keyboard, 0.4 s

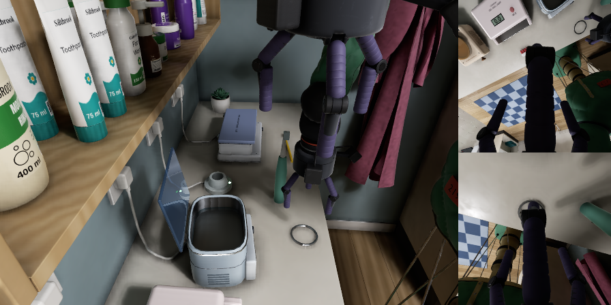R 169 478 525, 1 100 0, -71 0 70, 90. L 84 146 274, 0 100 0, 11 0 99, 102. Camera 587, -1 55 84, 100 2 0

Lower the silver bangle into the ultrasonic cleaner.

R> d1 f30 s1
